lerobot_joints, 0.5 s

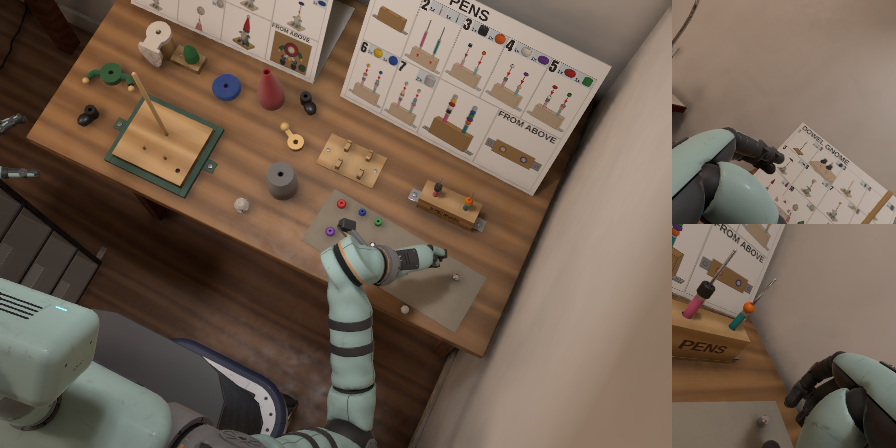R joints 21 25 -12 112 26 -127 111, 491 -335 81, 15 -15 -98, 57 -79 21, 20, tips 13 16 91, 14 61 91, 5 37 62. L joints -35 32 13 137 53 -3 72, 350 329 209, 72 -69 -1, -69 -72 -9, 81, tips 13 10 103, 18 -89 104, 3 -89 105. Torso joints 247. Base. Camera 141 -353 1368, 26 13 -96, 44 -90 -1
{"right_j1.pos": 21.5, "right_j2.pos": 25.3, "right_j3.pos": -12.2, "right_j4.pos": 112.3, "right_j5.pos": 26.4, "right_j6.pos": -126.7, "right_j7.pos": 111.0, "right_grip.pos": 25, "right_thumb_x.pos": 13.1, "right_thumb_y.pos": 16.1, "right_thumb_z.pos": 90.6, "right_index_x.pos": 13.8, "right_index_y.pos": 60.7, "right_index_z.pos": 91.4, "right_middle_x.pos": 5.1, "right_middle_y.pos": 36.8, "right_middle_z.pos": 62.2, "left_j1.pos": -34.6, "left_j2.pos": 32.3, "left_j3.pos": 13.2, "left_j4.pos": 136.9, "left_j5.pos": 52.9, "left_j6.pos": -3.4, "left_j7.pos": 71.7, "left_grip.pos": 100, "left_thumb_x.pos": 12.7, "left_thumb_y.pos": 10.3, "left_thumb_z.pos": 103.3, "left_index_x.pos": 17.8, "left_index_y.pos": -89.0, "left_index_z.pos": 104.3, "left_middle_x.pos": 3.4, "left_middle_y.pos": -89.5, "left_middle_z.pos": 105.3, "t1.pos": 247.0, "forward.pos": 0.0, "left.pos": 0.0, "turn_left.pos": 0.0}

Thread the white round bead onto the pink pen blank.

{"right_j1.pos": 20.0, "right_j2.pos": 28.8, "right_j3.pos": -19.1, "right_j4.pos": 113.3, "right_j5.pos": 28.2, "right_j6.pos": -131.7, "right_j7.pos": 99.1, "right_grip.pos": 21, "right_thumb_x.pos": 13.6, "right_thumb_y.pos": 18.2, "right_thumb_z.pos": 90.5, "right_index_x.pos": 14.0, "right_index_y.pos": 57.8, "right_index_z.pos": 91.3, "right_middle_x.pos": 5.1, "right_middle_y.pos": 36.6, "right_middle_z.pos": 61.7, "left_j1.pos": -34.6, "left_j2.pos": 32.3, "left_j3.pos": 13.2, "left_j4.pos": 136.9, "left_j5.pos": 52.9, "left_j6.pos": -3.4, "left_j7.pos": 71.7, "left_grip.pos": 100, "left_thumb_x.pos": 12.7, "left_thumb_y.pos": 10.2, "left_thumb_z.pos": 103.3, "left_index_x.pos": 17.8, "left_index_y.pos": -89.0, "left_index_z.pos": 104.3, "left_middle_x.pos": 3.4, "left_middle_y.pos": -89.4, "left_middle_z.pos": 105.3, "t1.pos": 247.0, "forward.pos": 0.0, "left.pos": 0.1, "turn_left.pos": 0.0}
